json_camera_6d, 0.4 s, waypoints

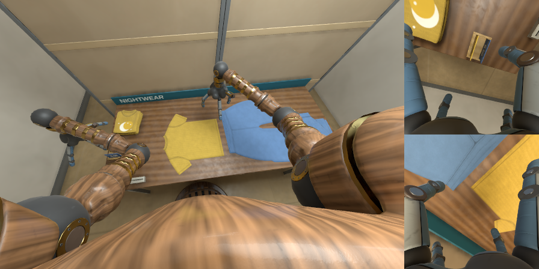R 102 -226 986, 0 45 89, -99 14 -7, 165, tips 0 -92 179, 142 0 161, 0 93 179, -142 0 161. L -682 55 837, -1 45 89, 94 31 -15, 167, tips 0 92 179, 146 0 158, 0 -94 180, -146 0 158. Base. Camera 969, 0 -45 -89
{"right": {"position": [0.102, -0.226, 0.986], "rotation": [0.160, 0.881, -0.445, -0.987, 0.143, -0.072], "gripper": 0.165, "thumb": [0.000, -0.092, 0.179], "index": [0.142, 0.000, 0.161], "middle": [0.000, 0.093, 0.179], "ring": [-0.142, 0.000, 0.161]}, "left": {"position": [-0.682, 0.055, 0.837], "rotation": [0.347, -0.836, 0.425, 0.938, 0.313, -0.150], "gripper": 0.167, "thumb": [0.000, 0.092, 0.179], "index": [0.146, 0.000, 0.158], "middle": [0.000, -0.094, 0.180], "ring": [-0.146, 0.000, 0.158]}, "base": [0.000, 0.000, 0.000]}

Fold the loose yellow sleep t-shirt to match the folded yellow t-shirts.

{"right": {"position": [0.100, -0.220, 0.995], "rotation": [0.160, 0.882, -0.443, -0.987, 0.143, -0.072], "gripper": 0.147, "thumb": [0.000, -0.082, 0.179], "index": [0.146, 0.000, 0.157], "middle": [0.000, 0.083, 0.179], "ring": [-0.146, 0.000, 0.157]}, "left": {"position": [-0.600, 0.012, 0.857], "rotation": [0.606, -0.710, 0.359, 0.795, 0.541, -0.274], "gripper": 0.155, "thumb": [0.000, 0.087, 0.179], "index": [0.147, 0.000, 0.158], "middle": [0.000, -0.089, 0.179], "ring": [-0.147, 0.000, 0.158]}, "base": [0.000, 0.000, 0.000]}
